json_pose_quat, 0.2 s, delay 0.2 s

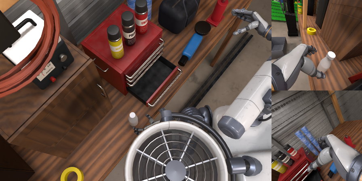R 508 -99 534, 19 93 -31, 98 -17 8, 96, tips 15 -12 123, 21 106 124, 4 106 125, -13 107 122, -28 104 102. L 168 374 145, 55 50 -67, 68 -73 1, 88, tips 15 5 124, 21 -98 125, 4 -98 125, -12 -99 122, -28 -97 106. Camera -136 392 1432, 36 0 -93, -9 -100 -3
{"right": {"position": [0.508, -0.099, 0.534], "rotation": [0.351, -0.603, -0.541, -0.469], "gripper": 0.096, "thumb": [0.015, -0.012, 0.123], "index": [0.021, 0.106, 0.124], "middle": [0.004, 0.106, 0.125], "ring": [-0.013, 0.107, 0.122], "little": [-0.028, 0.104, 0.102]}, "left": {"position": [0.168, 0.374, 0.145], "rotation": [0.146, -0.849, -0.337, -0.380], "gripper": 0.088, "thumb": [0.015, 0.005, 0.124], "index": [0.021, -0.098, 0.125], "middle": [0.004, -0.098, 0.125], "ring": [-0.012, -0.099, 0.122], "little": [-0.028, -0.097, 0.106]}}

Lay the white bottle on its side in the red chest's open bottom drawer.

{"left": {"position": [0.171, 0.377, 0.141], "gripper": 0.078, "thumb": [0.015, 0.000, 0.124], "index": [0.021, -0.092, 0.125], "middle": [0.004, -0.093, 0.125], "ring": [-0.012, -0.094, 0.122], "little": [-0.028, -0.092, 0.108]}}
